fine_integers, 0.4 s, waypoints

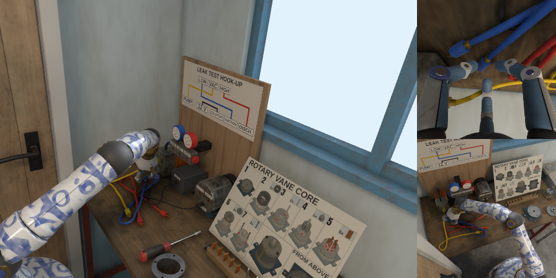R 671 248 834, 20 37 -91, -74 67 11, 31, tips 0 -24 147, 21 12 147, -19 12 146. Base. Camera -35 -638 1536, 72 56 -41, 65 -75 10
67063,24804,83400,-10984,25530,3854,3112,0,-2431,14681,2089,1212,14663,-1866,1205,14610,0,0,0

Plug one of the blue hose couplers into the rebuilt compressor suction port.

67214,24935,82000,-10940,25559,3809,3291,0,-2479,14668,2107,1267,14649,-2270,1154,14664,4,5,3
